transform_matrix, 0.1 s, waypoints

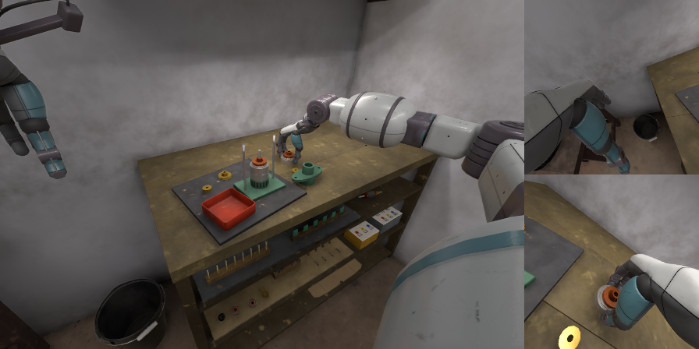R 651 -788 25, 2 -1 -100, 96 -27 2, 49, tips 22 22 153, 34 94 155, 8 88 154. L 721 -109 282, 0 0 -100, -100 0 0, 119, tips 22 14 152, 30 -130 154, 6 -130 154. Camera 233 -71 450, 52 -67 -53, -79 -61 0
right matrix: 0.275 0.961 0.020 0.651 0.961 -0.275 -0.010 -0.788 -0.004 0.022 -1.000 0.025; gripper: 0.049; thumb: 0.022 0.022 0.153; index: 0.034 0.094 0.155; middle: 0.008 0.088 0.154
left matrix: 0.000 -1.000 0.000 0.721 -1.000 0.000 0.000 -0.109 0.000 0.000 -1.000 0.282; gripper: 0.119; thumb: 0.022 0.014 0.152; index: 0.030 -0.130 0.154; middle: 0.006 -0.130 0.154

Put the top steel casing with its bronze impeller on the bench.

right matrix: 0.273 0.962 0.018 0.651 0.962 -0.273 -0.003 -0.788 0.002 0.018 -1.000 0.026; gripper: 0.034; thumb: 0.022 0.031 0.152; index: 0.033 0.088 0.154; middle: 0.008 0.084 0.153
